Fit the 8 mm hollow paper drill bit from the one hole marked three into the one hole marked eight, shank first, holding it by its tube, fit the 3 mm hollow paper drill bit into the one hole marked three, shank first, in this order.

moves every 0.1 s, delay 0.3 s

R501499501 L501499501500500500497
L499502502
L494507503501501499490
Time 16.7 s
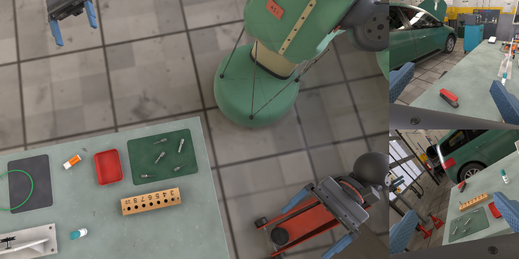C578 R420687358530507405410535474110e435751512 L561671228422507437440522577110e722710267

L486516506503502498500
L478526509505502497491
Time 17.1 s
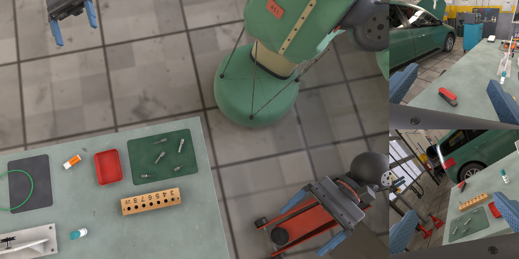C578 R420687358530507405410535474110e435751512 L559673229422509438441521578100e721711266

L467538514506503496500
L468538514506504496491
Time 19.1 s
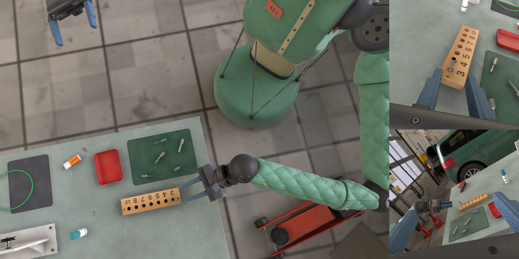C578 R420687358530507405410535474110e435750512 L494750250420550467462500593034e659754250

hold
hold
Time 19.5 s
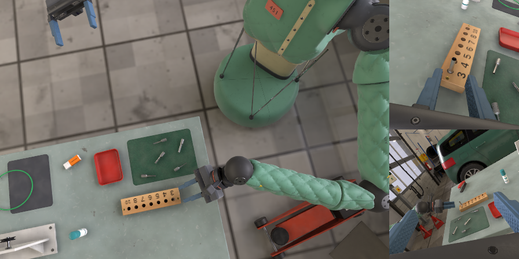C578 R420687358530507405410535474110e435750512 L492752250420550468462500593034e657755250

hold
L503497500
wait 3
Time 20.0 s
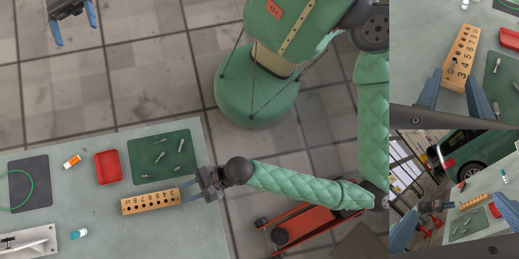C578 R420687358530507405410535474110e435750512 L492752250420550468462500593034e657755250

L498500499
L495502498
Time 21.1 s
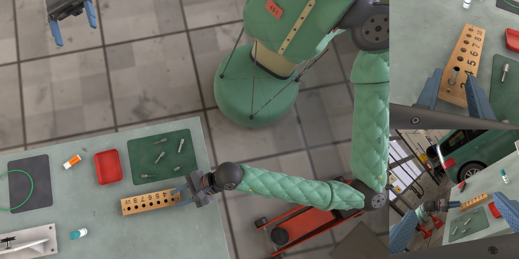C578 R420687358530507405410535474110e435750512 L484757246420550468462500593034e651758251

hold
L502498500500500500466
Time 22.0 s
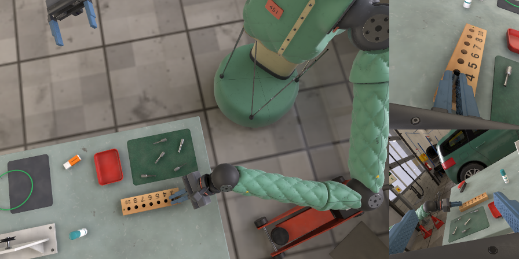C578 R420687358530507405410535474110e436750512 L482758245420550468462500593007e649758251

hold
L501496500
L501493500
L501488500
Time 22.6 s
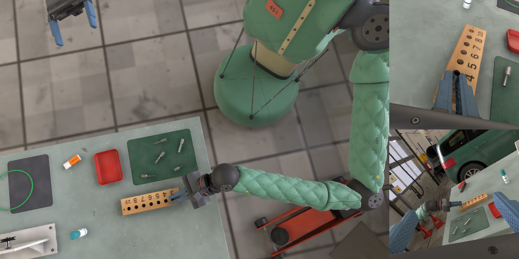C578 R420687358530507405410535474110e435750512 L482758245420550468462500593007e649758251

L496482499
L483487496
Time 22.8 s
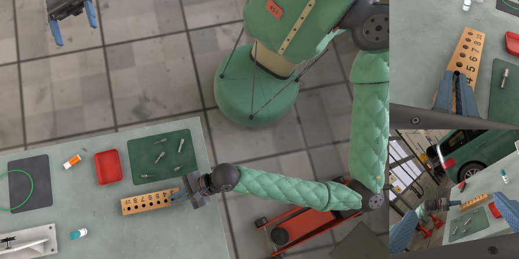C578 R420687358530507405410535474110e435750512 L482755245420550468462500593007e648757251

L469493494
L459497492e455504501
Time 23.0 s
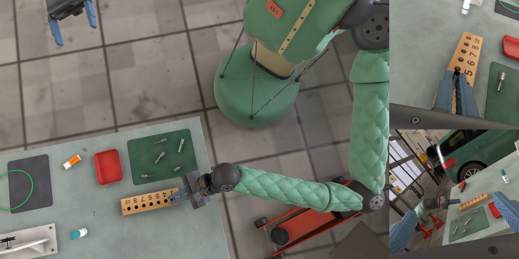C578 R420687358530507405410535474110e436750512 L482752245420550468462500593007e648756250

L457498491e453504503
R502498501 L457499491
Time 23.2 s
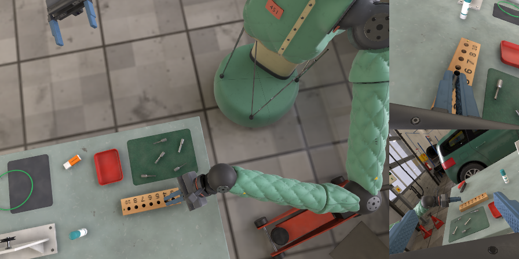C578 R420687358530507405410535474110e436750512 L477750244420550468463500593007e644754249

L459498492
L469501494
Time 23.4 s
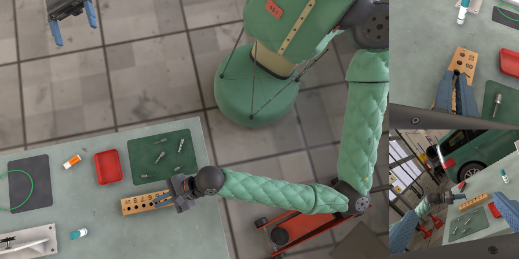C578 R420687358530507405410535474110e435750512 L467749242420551468463500593007e635754249

L481504496
L492505497
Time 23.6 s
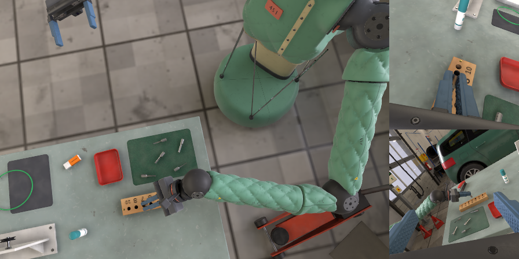C578 R420687358530507405410535474110e435750512 L458749240420551468462500593007e626754249

R503498500 L499506500
L501505500
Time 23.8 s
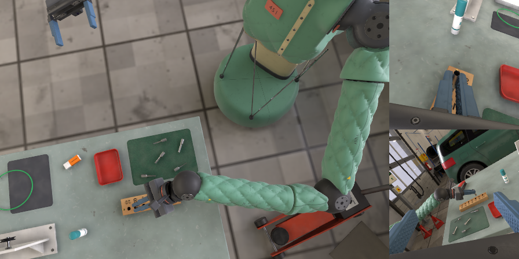C578 R420687358530507405410535474110e435750512 L452750238420551468462500593007e619754250

L501503500
hold
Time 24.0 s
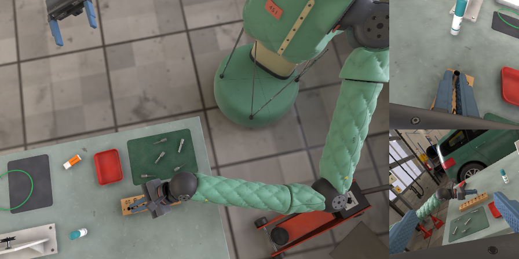C578 R420687358530507405410535474110e435750512 L450752238420550468462500593007e617754250

R501498501
hold
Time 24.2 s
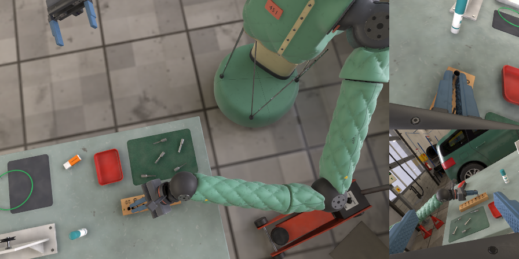C578 R420687358530507405410535474110e435750512 L450753238420550468462500593007e617755251

hold
L502499501
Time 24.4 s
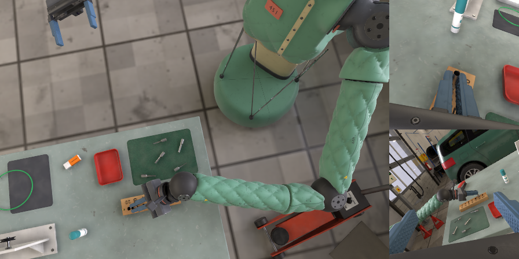C578 R420687358530507405410535474110e435750512 L450753238420550468462500593007e617755251

hold
L502501501
L501502500
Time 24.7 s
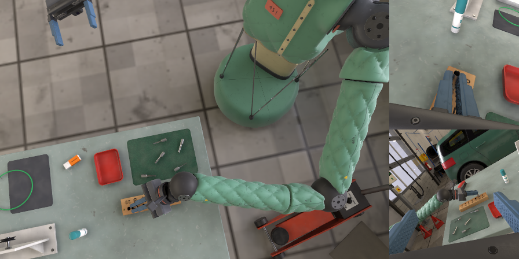C578 R420687358530507405410535474110e435750512 L450753238420550468462500593007e617755251

L501504500
L501505501
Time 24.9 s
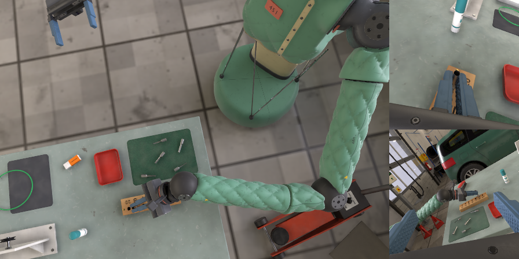C578 R420687358530507405410535474110e435750512 L450754238420550468462500593007e617755251

R502499500 L502507501
L502507500
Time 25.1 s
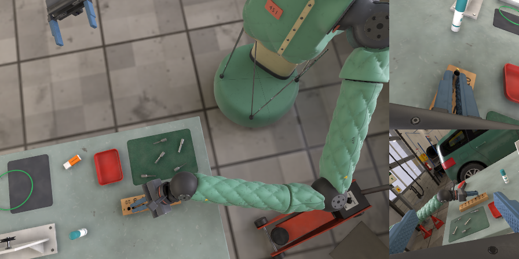C578 R420687358530507405410535474110e435750512 L450754238420550468462500593007e617755251

L502506500
L502503500
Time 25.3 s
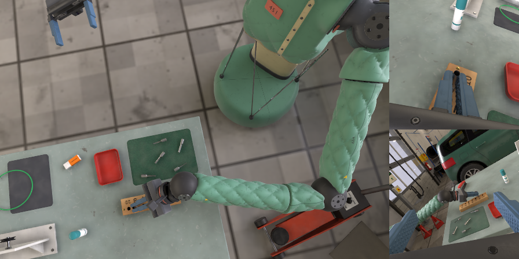C578 R420687358530507405410535474110e435750512 L450756238420550467462500593007e618756251

hold
L501500500
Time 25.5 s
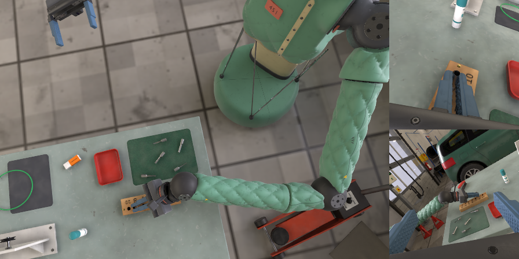C578 R420687358530507405410535474110e435750512 L450758238420550468462500593007e618757252

hold
hold
L501500500500500500518
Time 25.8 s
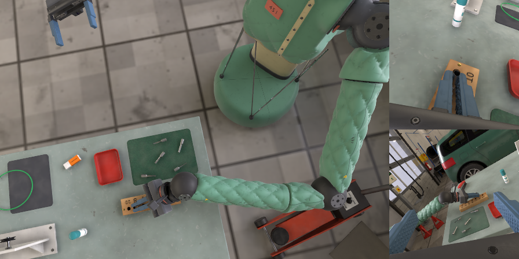C578 R420687358530507405410535474110e435750512 L450758238420550467462500593007e618757252

hold
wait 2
L502497501
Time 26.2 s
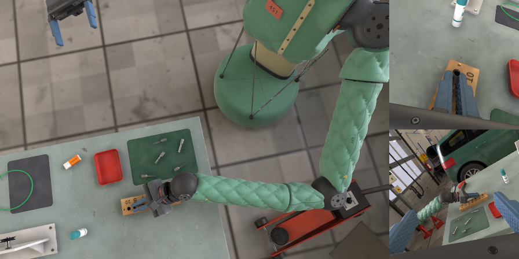C578 R420687358530507405410535474110e435750512 L450758238420550467462500593007e618757252

hold
hold
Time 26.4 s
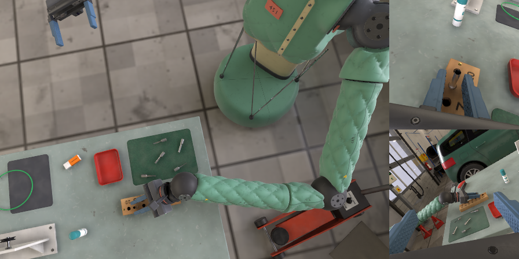C578 R420687358530507405410535474110e435750512 L450759238420550467462500593025e618758252

hold
L502494501
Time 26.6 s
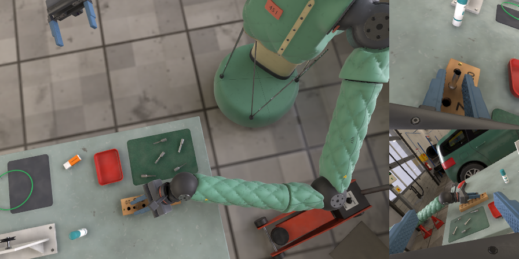C578 R420687358530507405410535474110e435750512 L450759238420550467462500593025e618758252

L504487501
L506477502e497494498
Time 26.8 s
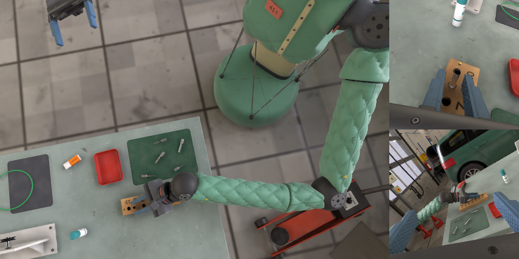C578 R420687358530507405410535474110e435750512 L451759238420550467462500593025e618758252

L509470504e497491496
L513468508501499498500e499488494
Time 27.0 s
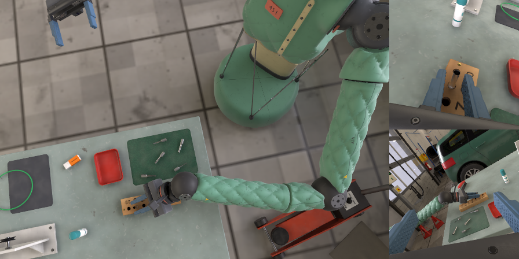C578 R420687358530507405410535474110e435750512 L451757239420550468462500593025e618757252

L519472513502498496500
L527483522504497492500
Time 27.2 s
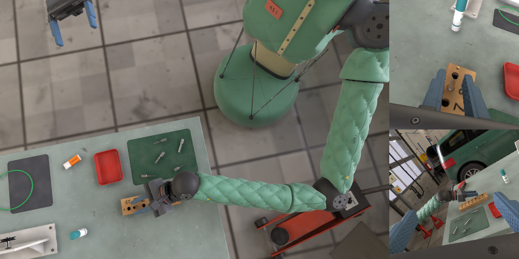C578 R420687358530507405410535474110e435750512 L452752239420550468462500593025e619756251

L535494530506495488500
L539500535508494486500
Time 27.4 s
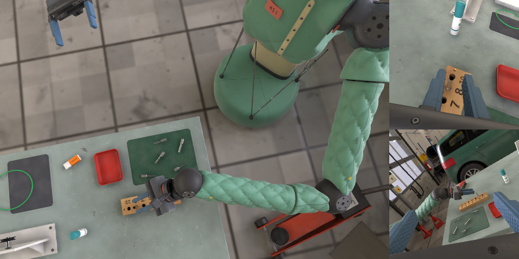C578 R420687358530507405410535474110e435750512 L455746241421552467461500592025e619753249

L540501538508494485500
L541503538508494485500e498495499
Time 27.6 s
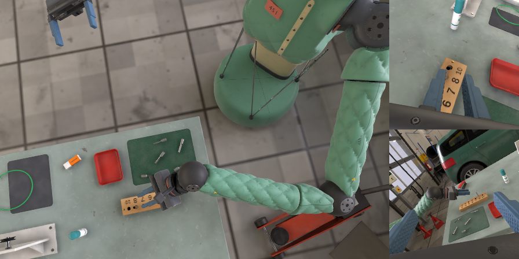C578 R420687358530507405410535474110e435750512 L461744246425558467459499591025e621750248

L539505536507494486500e497498500
L535509532506495488500e500501500
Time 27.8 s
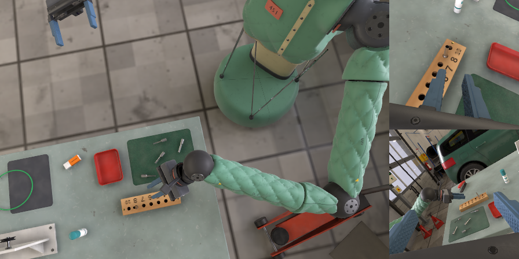C578 R420687358530507405410535474110e435750512 L469744254433567467455498589025e623748247

L530512526504497492500e502505502
L524516521502498495500
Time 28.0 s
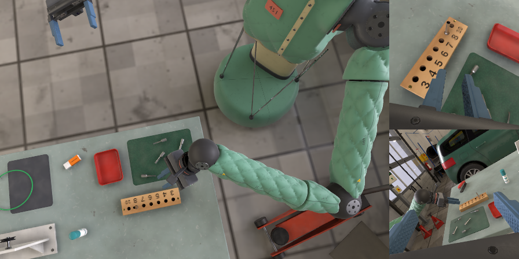C578 R420687358530507405410535474110e435750512 L478745262442575468451499587025e623746246

L518517516
L511513511501500499500
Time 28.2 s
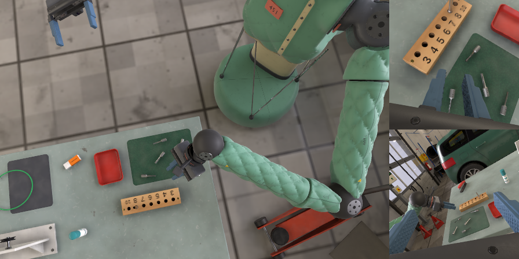C578 R420687358530507405410535474110e435750512 L484747268449580469448499585025e624746246

L508509506
L504503503
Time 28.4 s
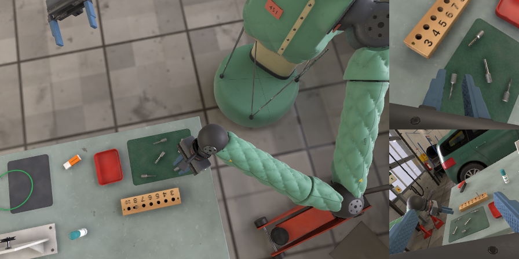C578 R420687358530507405410535474110e435750512 L489750272451582469447500585025e626748246

hold
hold
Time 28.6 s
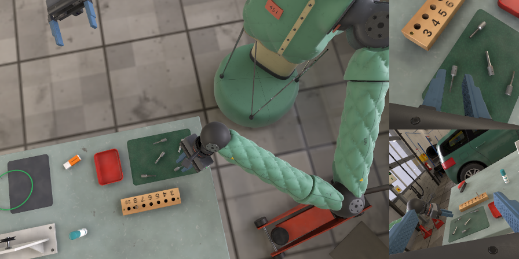C578 R420687358530507405410535474110e435750512 L491753274451582470447500585025e628749247

hold
L501502500
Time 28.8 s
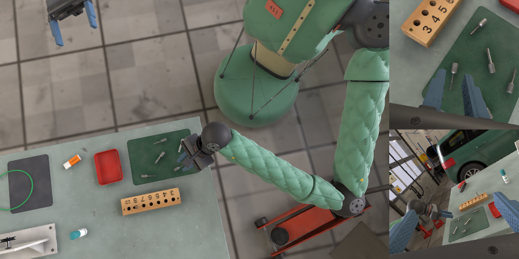C578 R420687358530507405410535474110e435750512 L491754275452582470447500585025e628750247

L500507500
L499514500
L498518500
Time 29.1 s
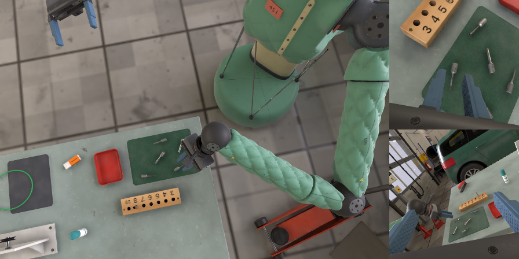C578 R420687358530507405410535474110e435750512 L491754274452582470447500585025e628750247

L499518500
L499515500
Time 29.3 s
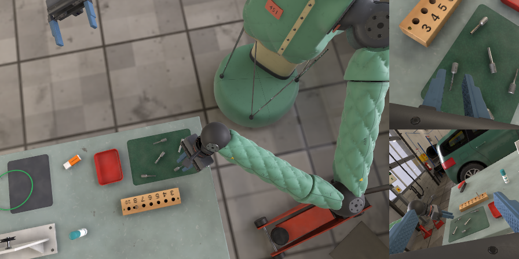C578 R420687358530507405410535474110e435750512 L491756274452582470447500585025e629751247

L500511500
L501507500
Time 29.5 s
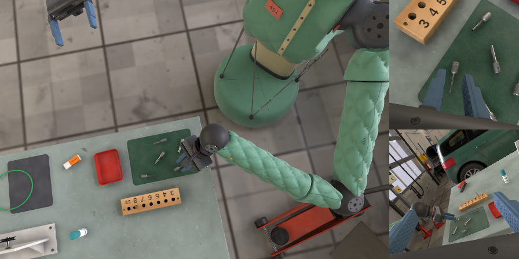C578 R420687358530507405410535474110e435750512 L490761274452582470447500585025e629752248

L502504500
L501502500
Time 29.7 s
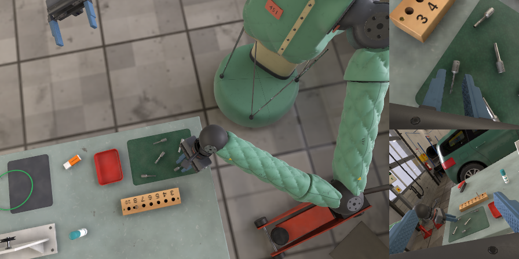C578 R420687358530507405410535474110e435750512 L490764274452582470447500585025e630754249

hold
hold
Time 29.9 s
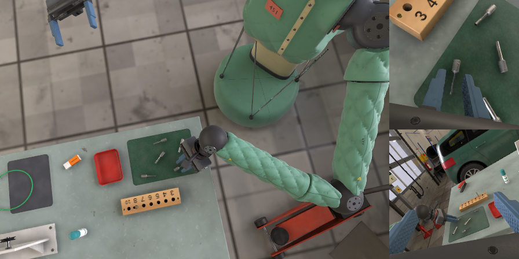C578 R420687358530507405410535474110e435750512 L490765274452582470447500585025e630755249

hold
L502498500500500501475
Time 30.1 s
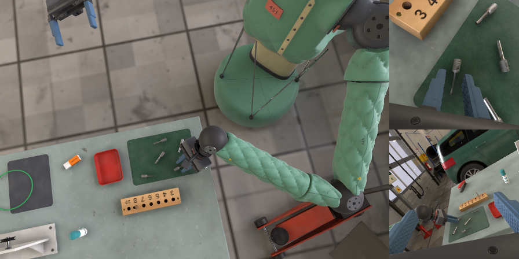C578 R420687358530507405410535474110e435750512 L490766274452582470447500585025e630755249

hold
hold
hold
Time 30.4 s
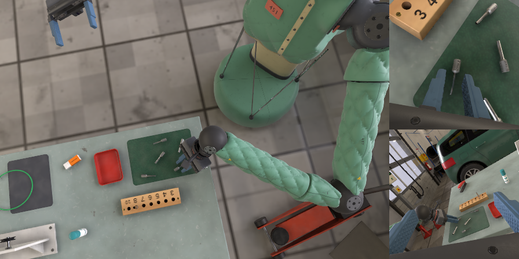C578 R420687358530507405410535474110e435750512 L490766274452582470447500585025e630755249

hold
L501499501
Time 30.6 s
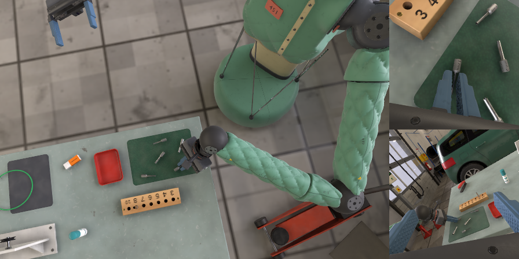C578 R420687358530507405410535474110e435750512 L490766274451582470447499585002e631755249

hold
hold
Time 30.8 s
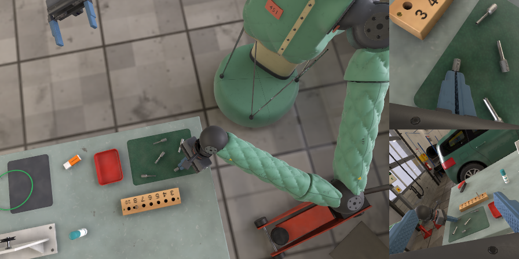C578 R420687358530507405410535474110e435750512 L490766274451582470447499585001e631755249

L501499500
hold
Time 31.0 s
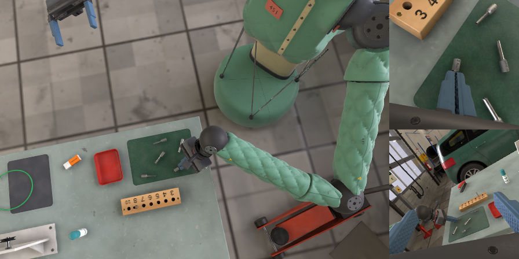C578 R420687358530507405410535474110e435750512 L490766274451582470447499585002e631755249

L501495500
L501489500
L501482498504497500500
L501477496509492501500
